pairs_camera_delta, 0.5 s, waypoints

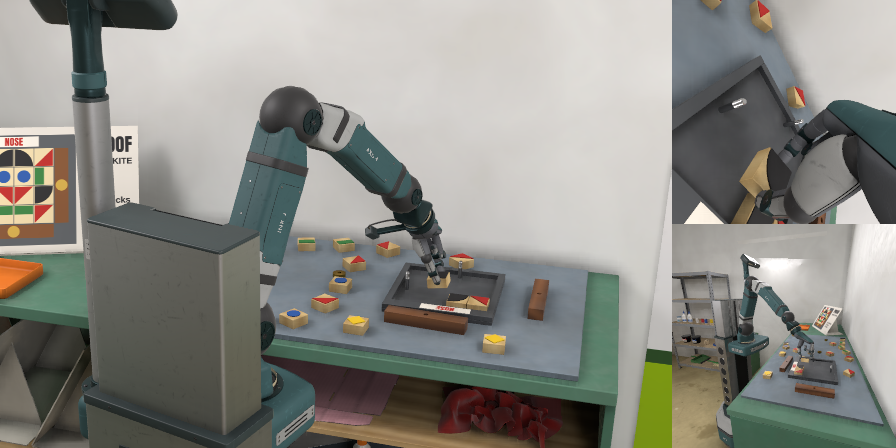R 207 99 1959, 33 92 22, 27 -32 91, 21, tips 15 22 125, 15 72 126, 6 44 63. Base. Camera 821, 2 -94 -33

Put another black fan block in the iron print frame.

position x=+0 y=+15 z=+6 rotation rx=+0.0 ry=-0.1 rz=+0.0 grip=-15 thumb thumb_x=+1 thumb_y=+12 thumb_z=-2 index index_x=+1 index_y=-12 index_z=-2 middle middle_x=+0 middle_y=-1 middle_z=+1 | base forward=+0 left=+0 turn_left=+0.0
